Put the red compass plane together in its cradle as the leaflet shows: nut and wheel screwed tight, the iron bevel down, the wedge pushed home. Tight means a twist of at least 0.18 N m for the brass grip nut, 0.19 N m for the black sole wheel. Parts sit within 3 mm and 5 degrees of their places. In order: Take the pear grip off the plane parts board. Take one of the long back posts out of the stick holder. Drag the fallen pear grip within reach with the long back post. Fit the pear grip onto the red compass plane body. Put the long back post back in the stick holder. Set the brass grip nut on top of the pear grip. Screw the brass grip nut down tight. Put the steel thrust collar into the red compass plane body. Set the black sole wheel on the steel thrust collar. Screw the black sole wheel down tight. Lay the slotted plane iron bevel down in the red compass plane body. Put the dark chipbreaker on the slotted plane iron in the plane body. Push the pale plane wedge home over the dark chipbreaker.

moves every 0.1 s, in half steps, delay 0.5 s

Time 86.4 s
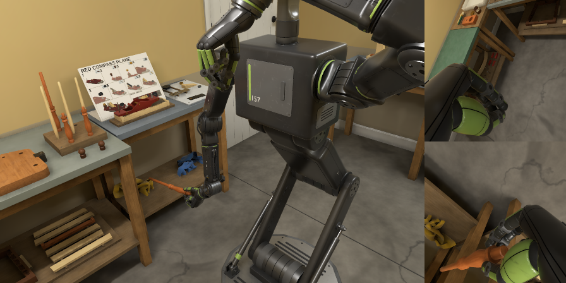C528 R454743564423509563507600494017t514526624i523557625m505557625r490543556l478541551e490641549 L503551401505600492600496505000t515458623i524450625m506451625r490459560l478460555e583532368

R501550498e507550487 L501550498e501546498
R501550498e505548489 L501550498e501546498
R500544500e501544496 L501544498e500544500
R500542500e501542498 L500542500e498544499
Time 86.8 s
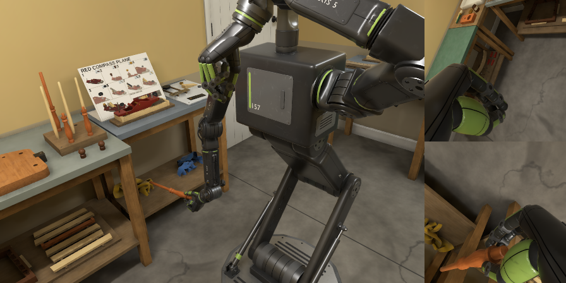C528 R454750564423509563507600494017t514526624i523557625m505557625r490543556l478541551e490647549 L503558401505600492600496505000t515458623i524450625m506451625r490459560l478460555e583538368

R500540500e500542500 L500540500e500542500
R500540500e499540502 L500542500e500542500
R500540500e499542502 L500540500e500542500
R500540500e500542500 L501542498e500542500
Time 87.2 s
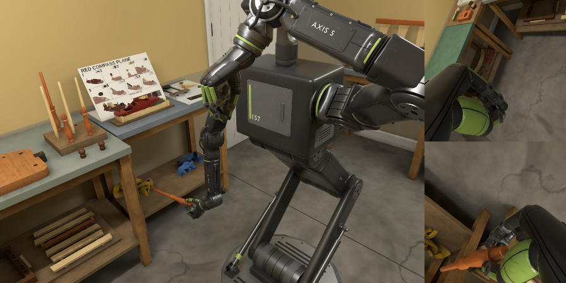C528 R454761564423509563507600494017t514526624i523557625m505557625r490543556l478541551e491657547 L503569401505600492600496505000t515458623i524450625m506451625r490459560l478460555e584548368

R500538500e500540503 L501538498e500540500
R500540500e500542500 L501540498e500542500
R500540500e499540502 L500540500e500542500
R501540498e500542500 L498542499e500542500
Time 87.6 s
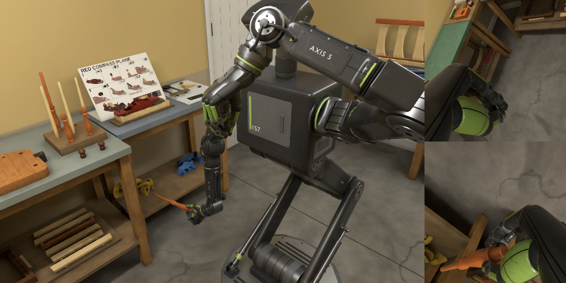C528 R454770564423509563507600494017t514526624i523557625m505557625r490543556l478541551e491667547 L503578401505600492600496505000t515458623i524450625m506451625r490459560l478460555e584557367

R500540500e502540501 L498540499e500540500
R500538500e500540503 L500538497e500540500
R500540500e500542500 L501542498e500542500
R500540500e500542500 L500542500e500542500
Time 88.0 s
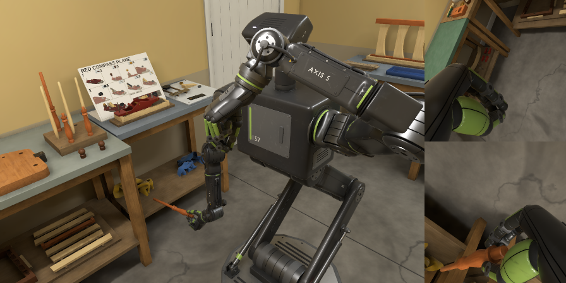C528 R454780564423509563507600494017t514526624i523557625m505557625r490543556l478541551e491676547 L504587401505600491600496505000t515458623i524450625m506451625r490459560l478460555e584567367

R500538497e499540502 L498540499e500542500
R500540500e500542500 L500540497e500542500
R500540500e500542500 L501540498e500542500
R501542498e500542497 L501544498e500542500
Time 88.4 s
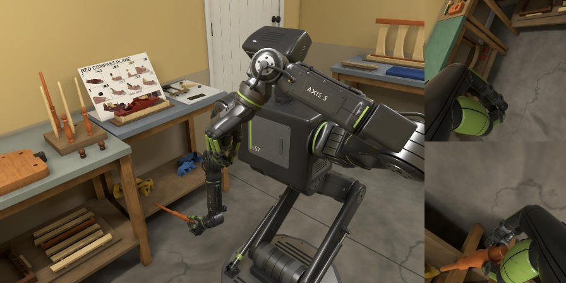C528 R454788564423509563507600494017t514526624i523557625m505557625r490543556l478541551e491685547 L504596401505600491600496505000t515458623i524450625m506451625r490459560l478460555e584576367

R500540500e500540500 L498542499e500540500
R500542500e501542498 L498542499e500542500
R500538500e499540504 L498538499e500542500
R498538499e499540502 L501540498e500542500
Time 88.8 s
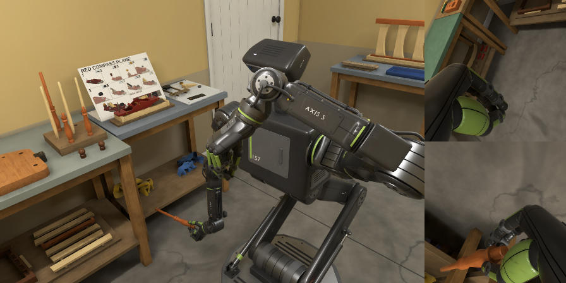C528 R454798564423509563507600494017t514526624i523557625m505557625r490543556l478541551e491694547 L504606401505600491600496505000t515458623i524450625m506451625r490459560l478460555e584585367

R500540500e501542498 L501542498e500542500
R500542500e501542498 L500542497e500542500
R500540500e499540502 L498540499e500542500
R500540500e500542500 L498542499e500542500
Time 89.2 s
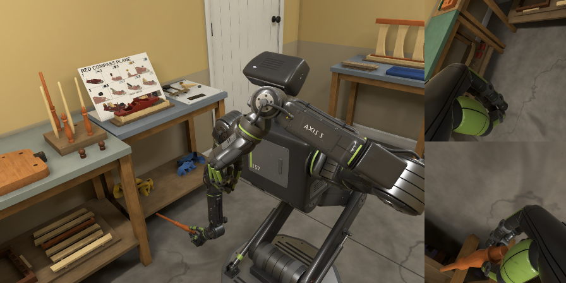C528 R454807564423509563507600494017t514526624i523557625m505557625r490543556l478541551e491703547 L504615402505600491600496505000t515458623i524450625m506451625r490459560l478460555e584594367

R500538500e499540502 L498540499e500540500
R500538500e499540502 L500540497e500540500
R500540500e500542500 L501540498e500542500
R500540500e500542500 L501542498t500499499e500542500
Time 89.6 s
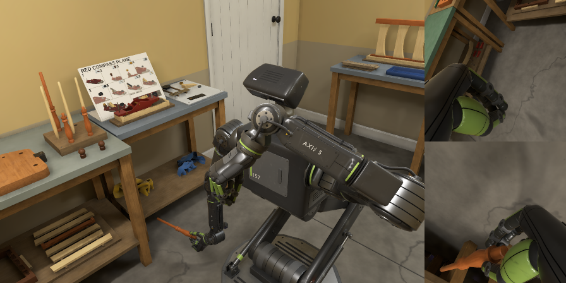C528 R454816564423509563507600494017t514526624i523557625m505557625r490543556l478541551e491713547 L504624401505600491600496505000t515458623i524450625m506451625r490459560l478460555e584603367

R498540499e500542500 L498540499e500542500
R498538499e500540503 L498540499e500540500
R501536498e498538506 L498538499e499540502
R502530501e495534514 L500532497e499538502
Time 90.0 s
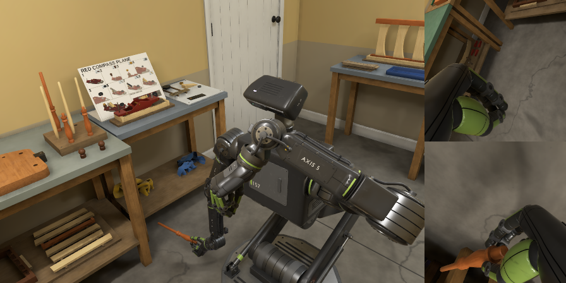C528 R454825564423509563507600494017t514526624i523557625m505557625r490543556l478541551e491721547 L504633401505600491600496505000t515458623i524450625m506451625r490459560l478460555e584612367

R500524500e495528514 L500524497e499530502
R499516502e498520506 L500518497e499520502
R500510500e500512500 L498512499e500512500
R500504500
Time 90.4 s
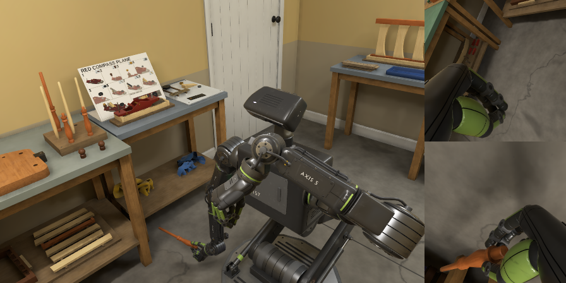C528 R454834564423509563507600494017t514526624i523557625m505557625r490543556l478541551e491731547 L504642402505600491600496505000t515459623i524450625m506451625r490459560l478460555e584621368

hold
hold
B500498500
B501490500
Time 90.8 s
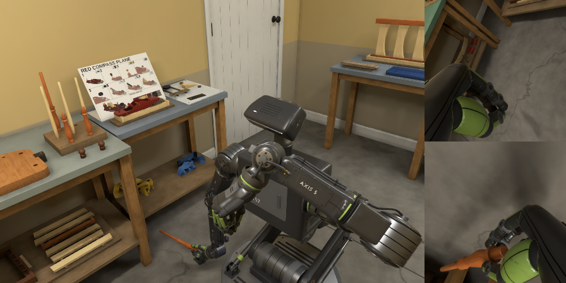C528 R454839564423509563507600494017t514526624i523557625m505557625r490543556l478541551e490737550 L504647401505600491600496505000t515459623i524450625m506451625r490459560l478460555e583628368

B501478500
Lt500498500 B501465500
B502454500
B503446500
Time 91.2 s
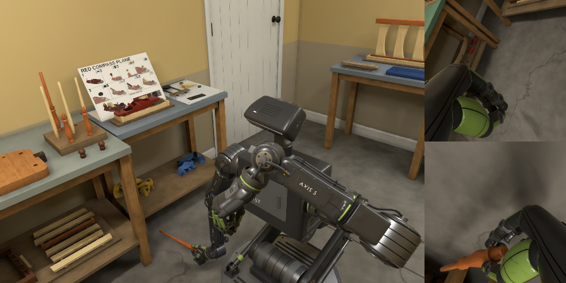C528 R454839564423509563507600494017t514526624i523557625m505557625r490543556l478541551e490737549 L503647402505600491600496505000t515459623i524450625m506451625r490459560l478460555e583629368

B503441500
B503438500
L501500498 B503436500
B503438499
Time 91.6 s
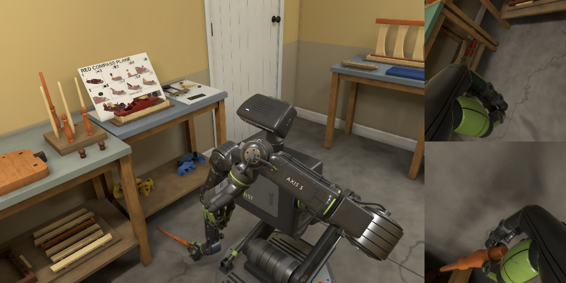C528 R447839572423509563507600494017t514526624i523557625m505557625r490543556l478541551e484737555 L496647409504600492600496505000t515459623i524450625m506451625r490459560l478460555e577629374

B503441499
B503449500
B502457500
B501468500
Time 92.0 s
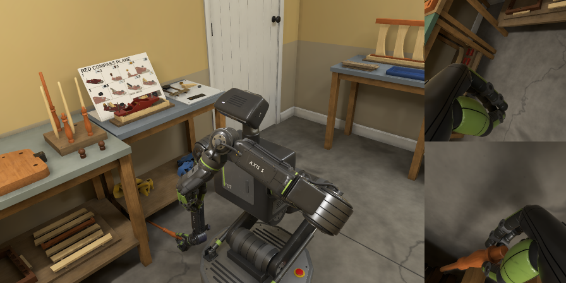C528 R425839593423509563507600494017t514526624i523557625m505557625r490543556l478541551e461737578 L474647430505600491600496505000t515458623i524450625m506451625r490459560l478460555e554629397

B501480500
B501492500
hold
hold
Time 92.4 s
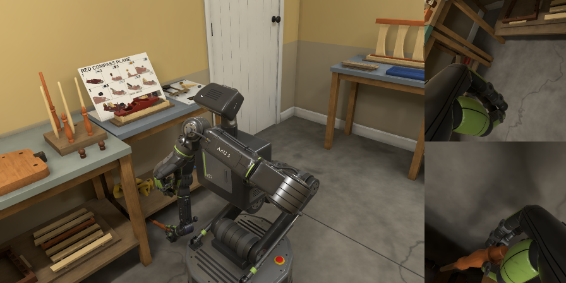C528 R410840608423509563507600494017t514526624i523557625m505557625r490543556l478541551e448737591 L459647445505599491600495505000t515458623i524450625m506451625r490459560l478460555e541629410

hold
hold
hold
hold
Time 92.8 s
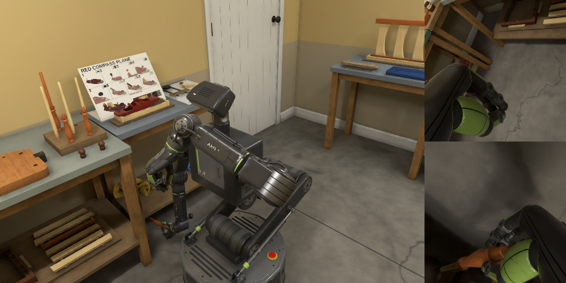C528 R405839613423509563507600494017t514526624i523557625m505557625r490543556l478541551e441737598 L454647450505600491600496505000t515458623i524450625m506451625r490459560l478460555e534629417

hold
R500502500 L498504499
R500506500e500508500 L498508499e500508500
L500506497
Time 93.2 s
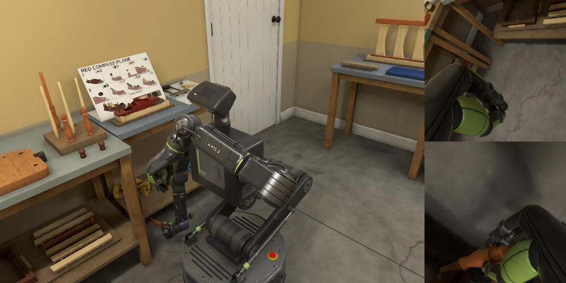C528 R405839613423509563507600494017t514526624i523557625m505557625r490543556l478541551e441737598 L454647450505600491600496505000t515458623i524450625m506451625r490459560l478460555e534629416

R500500500
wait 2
R500500500
R498506499502500501500
R497514498503500502500
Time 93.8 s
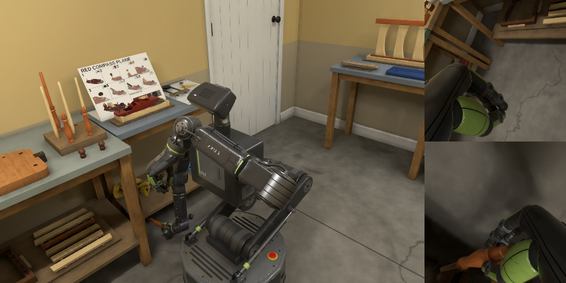C528 R405840613423509563507600494017t514526624i523557625m505557625r490543556l478541551e441738598 L454648450505600491600496505000t515458623i524450625m506451625r490459560l478460555e534630416

R495520497504500505500
R497522498505500506500
R498518496505500503500
R498512496503500502500
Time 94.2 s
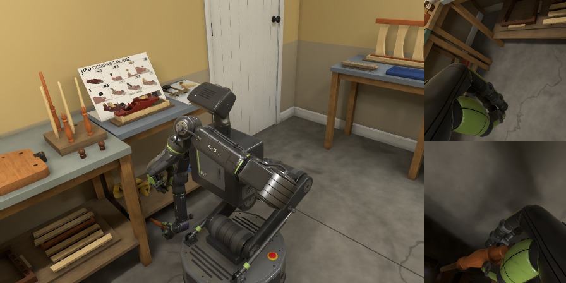C528 R405841613423509563507600494017t514526624i523557625m505557625r490543556l478541551e441738598 L454648450505600491600496505000t515458623i524450625m506451625r490459560l478460555e534630416

hold
hold
Rt504527491m501488494
hold
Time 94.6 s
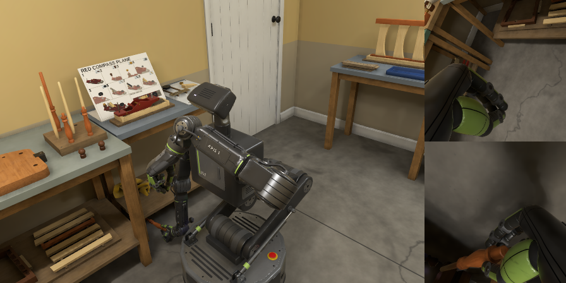C528 R405845612423504563503600497017t514526624i523557625m505557625r490543556l478541551e445743587 L454648450505600491600496505000t515458623i524450625m506451625r490459560l478460555e534630416

B500499500
B501491500
B501476500
B502461501
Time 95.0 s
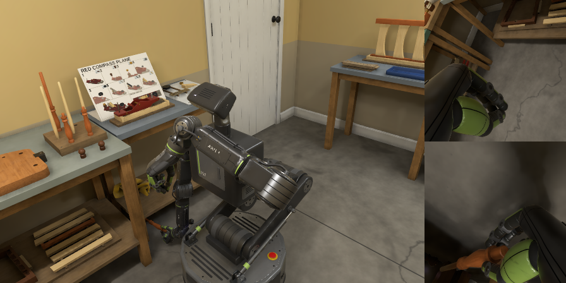C528 R404846612422503563502600498017t514526624i523557625m505557625r490543556l478541551e448746578 L454648450505600491600496505000t515458623i524450625m506451625r490459560l478460555e534630416

B502452501
B503451501
B502458501
B501472501
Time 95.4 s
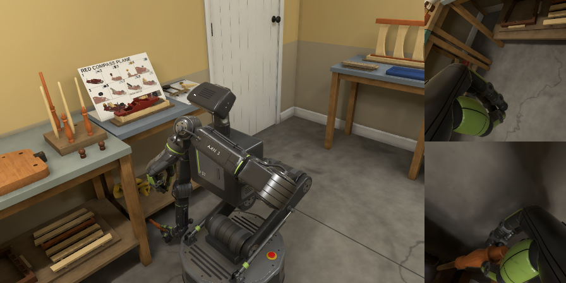C528 R402846614422502563502600498017t515526624i523557625m507558625r490543556l478541551e447746579 L453648451504600492600496505000t515458623i524450625m506451625r490459560l478460555e533630417

hold
hold
hold
hold
